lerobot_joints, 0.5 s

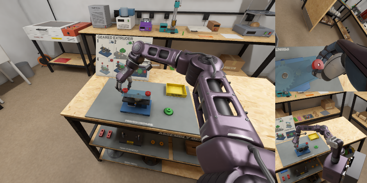R joints 99 41 -100 71 134 -76 -74, 537 -145 131, 0 1 -100, -14 99 1, 22, tips 13 22 105, 19 57 105, 4 55 105, -8 36 47, -18 35 42. Torso joints 604. Base. Head -24 42. Camera 130 -36 492, 68 -30 -67, -40 -92 0
{"j1.pos": 99.4, "j2.pos": 40.7, "j3.pos": -100.0, "j4.pos": 70.6, "j5.pos": 133.8, "j6.pos": -76.5, "j7.pos": -73.9, "grip.pos": 27, "thumb_x.pos": 13.0, "thumb_y.pos": 21.8, "thumb_z.pos": 104.6, "index_x.pos": 19.4, "index_y.pos": 56.6, "index_z.pos": 105.1, "middle_x.pos": 4.3, "middle_y.pos": 55.4, "middle_z.pos": 104.9, "ring_x.pos": -8.1, "ring_y.pos": 35.8, "ring_z.pos": 46.8, "little_x.pos": -18.2, "little_y.pos": 35.1, "little_z.pos": 42.3, "t1.pos": 603.7, "forward.pos": 0.0, "left.pos": 0.0, "turn_left.pos": 0.0, "pan.pos": -23.7, "tilt.pos": 41.7}

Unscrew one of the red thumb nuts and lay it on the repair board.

{"j1.pos": 112.2, "j2.pos": 49.6, "j3.pos": -115.8, "j4.pos": 95.9, "j5.pos": 113.3, "j6.pos": -44.7, "j7.pos": -16.3, "grip.pos": 38, "thumb_x.pos": 12.6, "thumb_y.pos": 16.8, "thumb_z.pos": 104.1, "index_x.pos": 19.4, "index_y.pos": 61.0, "index_z.pos": 105.1, "middle_x.pos": 4.7, "middle_y.pos": 61.5, "middle_z.pos": 105.0, "ring_x.pos": -8.1, "ring_y.pos": 35.8, "ring_z.pos": 47.8, "little_x.pos": -18.2, "little_y.pos": 35.1, "little_z.pos": 43.3, "t1.pos": 605.0, "forward.pos": 0.0, "left.pos": 0.0, "turn_left.pos": 0.0, "pan.pos": -23.5, "tilt.pos": 41.8}
